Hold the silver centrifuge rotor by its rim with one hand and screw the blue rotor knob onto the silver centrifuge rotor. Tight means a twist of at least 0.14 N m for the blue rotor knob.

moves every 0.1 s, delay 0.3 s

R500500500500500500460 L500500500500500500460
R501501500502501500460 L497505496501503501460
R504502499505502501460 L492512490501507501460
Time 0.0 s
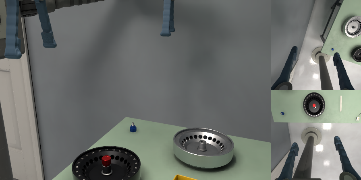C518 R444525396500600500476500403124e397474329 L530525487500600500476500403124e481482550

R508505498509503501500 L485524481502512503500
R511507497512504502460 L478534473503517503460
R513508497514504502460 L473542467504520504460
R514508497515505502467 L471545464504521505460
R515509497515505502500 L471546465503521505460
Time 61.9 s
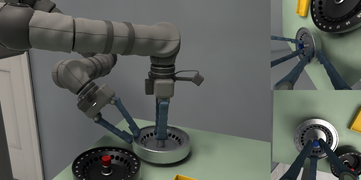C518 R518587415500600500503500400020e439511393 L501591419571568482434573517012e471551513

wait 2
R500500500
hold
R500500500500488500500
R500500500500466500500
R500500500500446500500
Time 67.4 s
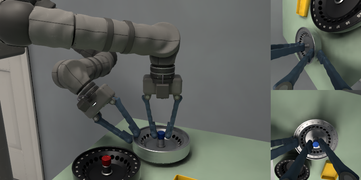C518 R519587414501600499596499474020e439509392 L501591419571568482434573517012e471551513

R499500501500509500500
hold
R499500501
hold
R499500501500501501525
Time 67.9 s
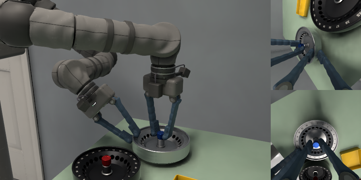C518 R519587415500600500579500438020e439509393 L501591419571568481434573518012e471551513

hold
hold
hold
R500500501500501500500
hold
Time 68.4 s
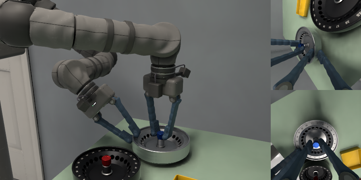C518 R519587415500600500579500438024e439509393 L501591419571568481434573518012e471551513

R500494500
R499484500
R496469500 L503503499
R492456501 L509502498
R488446502 L517501496
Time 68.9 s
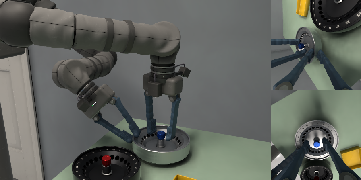C518 R519585415500600500578500437045e439508392 L501591419571568481434573518012e471551513

R485443502e495469472 L527501495
R484449503 L533501495
R486461502 L536501495
R490475502 L536501495e510485498
R495487501 L536501495
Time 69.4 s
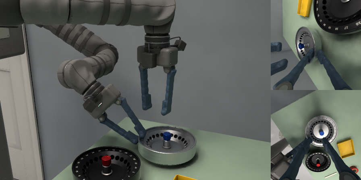C518 R514564416501600500578499437045e438496381 L508591417570568481434573518012e473548512

L536501495
L535501495
L531501496
L528502498
L523502499
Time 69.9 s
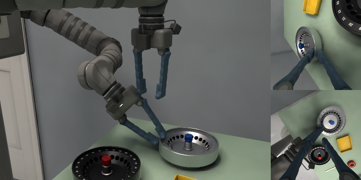C518 R512557416501600500578499437043e437492378 L521591414571568481435574518012e477543510

R495505503
hold
hold
hold
L510503503501499509525
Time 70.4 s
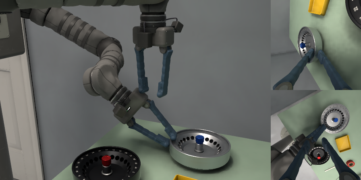C518 R512556416501600500578499437043e437491379 L526591413576562480440578517012e477543509

hold
hold
hold
L507499501
hold
L507497502
